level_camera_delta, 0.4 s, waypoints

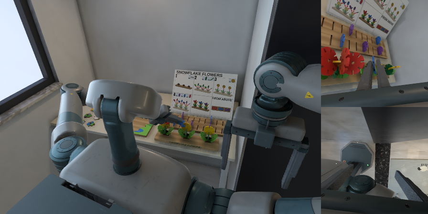R 205 424 347, 0 100 0, 90 0 -44, 128. L 65 695 936, 73 57 37, 67 -71 -22, 12. Base. Camera 845, -3 54 84, 100 5 0

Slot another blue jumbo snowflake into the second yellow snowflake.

R498499500 L491448539504500512500
